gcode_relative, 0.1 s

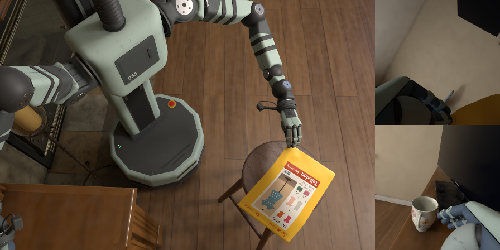R 449 -548 1000, 57 30 -77, 51 -86 5, 81, tips 13 -11 103, 18 89 104, 3 90 105, -10 90 102. L 596 227 773, 64 -47 -61, -49 36 -79, 0, tips 12 -34 106, 18 -42 105, 3 -41 106, -10 -38 102. Camera 716 -238 1768, -37 24 -90, 66 74 -8

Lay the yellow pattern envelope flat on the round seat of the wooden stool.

T1 G91 G1 X0.1 Y0.4 Z0.2
T2 G91 G1 X-12.3 Y9.7 Z-16.0 A-0.9 B-1.0 C0.1 S0.0
